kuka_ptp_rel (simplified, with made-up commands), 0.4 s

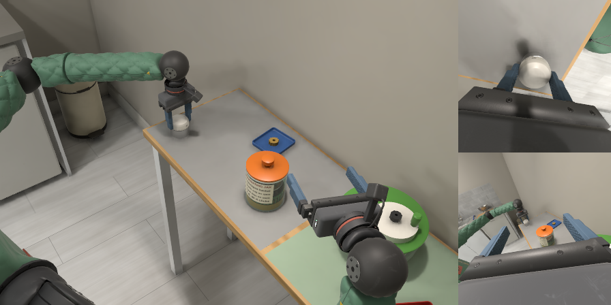R joints 17 58 45 121 -64 76 -7, 508 -541 1233, 66 74 -8, 74 -67 -7, 110. L joints 90 32 -81 98 -88 99 -39, 781 53 912, -1 0 -100, -96 27 1, 60. Torso joints 488. Base. Camera -65 -724 1837, 60 41 -68, 57 -82 0

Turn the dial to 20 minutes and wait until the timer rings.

R: PTP_REL {A1 -0.04, A2 -0.09, A3 0.39, A4 0.19, A5 0.08, A6 0.16, A7 0.14}
L: PTP_REL {A1 0.92, A2 0.08, A3 0.66, A4 0.27, A5 0.97, A6 0.97, A7 0.36}
L: GRIP(76.4)
